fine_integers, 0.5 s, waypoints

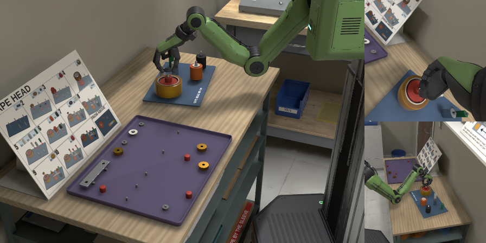R 591 -196 115, 0 0 -100, 99 -15 0, 27, tips 15 26 124, 23 66 125, 7 68 125, -10 42 56. Base. Camera 589 1433 918, -3 -84 -54, -100 4 -2
59143,-19596,11466,-23773,-20497,-6,2656,1509,2554,12403,2338,6602,12510,676,6816,12536,-990,4211,5589,0,0,0

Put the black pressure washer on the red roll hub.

59089,-19766,10864,-23843,-20485,81,1253,1577,3755,12119,2303,6164,12395,656,6233,12333,-988,4215,5581,1,0,0
